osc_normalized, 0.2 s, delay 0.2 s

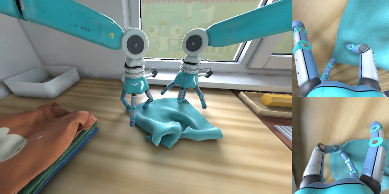R 508 -145 11, 0 1 -100, -84 54 0, 12, tips 0 -13 120, 85 0 116, 0 12 120, -85 0 117. L 466 35 14, 0 0 -100, -6 -100 0, 41, tips 0 28 123, 94 0 111, 0 -27 122, -96 0 109. Base. Head 0 35. Camera 164 0 268, 82 0 -57, 0 -100 0

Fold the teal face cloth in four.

[0.002, 0.000, 0.005, 0.000, 0.000, 0.000, 0.65, 0.000, 0.000, 0.000, 0.011, 0.000, -0.008, 0.000, 0.000, 0.000, -0.010, 0.000, -0.008, 0.000, 0.000, 0.000, 0.000, 0.000, 0.000, 0.93, 0.000, 0.016, 0.020, -0.016, 0.000, 0.005, 0.000, -0.036, 0.033, 0.015, 0.000, 0.012, 0.000, 0.000, 0.000, 0.000, 0.000]
